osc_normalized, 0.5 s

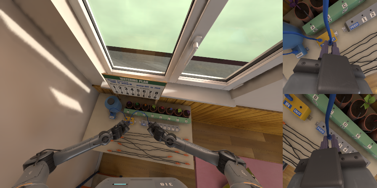R 311 -79 136, 41 21 -89, 64 -76 11, 14. L 323 122 139, 42 -25 -87, -75 -64 -18, 15. Base. Head 0 66. Camera 219 0 1019, 41 0 -91, 0 -100 0

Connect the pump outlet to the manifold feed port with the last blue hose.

[0.129, 0.267, -0.174, 0.346, -0.224, -0.194, 0.99, 0.185, -0.067, -0.111, -0.394, -0.149, 0.209, 0.99, 0.000, 0.000, 0.000, 0.000, 0.000]
